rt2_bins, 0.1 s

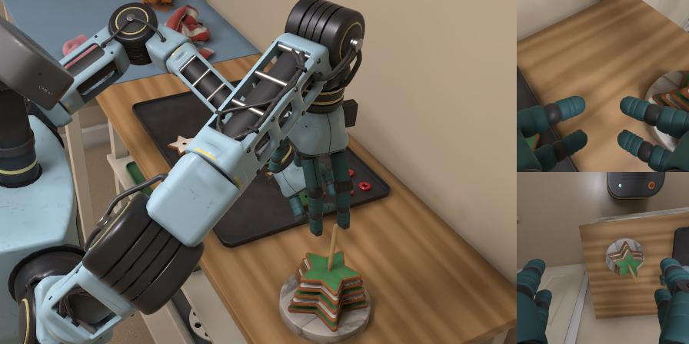R 398 -259 370, 0 0 -100, 0 100 0, 112, tips 19 -66 131, 19 66 131, -19 66 131, -19 -66 131. L 577 -27 95, 59 -38 -72, -54 -84 0, 28, tips 19 22 109, 19 -22 109, -19 -22 109, -19 22 109. Base. Camera 73 -852 912, 31 73 -61, 93 -37 4

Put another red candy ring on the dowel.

0 128 128 128 128 128 128 0 128 128 128 128 128 128 128 128 128 128 128 128 142 139 122 131 134 129 198 128 127 127 128 131 127 128 131 127 128 125 127 128 128 128
